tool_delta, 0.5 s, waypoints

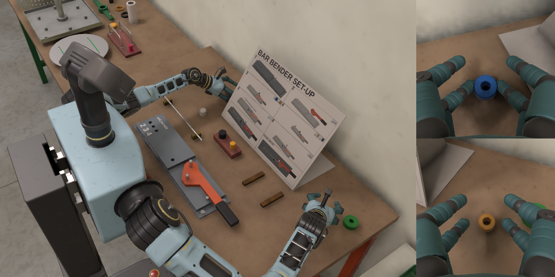R 375 1083 715, 44 56 70, 85 0 -53, 45, tips 19 -31 131, 19 31 131, -19 30 131, -19 -31 131. L 116 1112 1299, 83 53 19, 22 0 -97, 50, tips 19 33 131, 19 -33 131, -19 -22 131, -19 22 131. Base. Camera 1145, 0 73 68, 100 0 0

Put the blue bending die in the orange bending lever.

R500500500500500500501i500500500m500500500r500500500 L536512467490500506501t500500500i500500500m500519493r500481493 B500500500
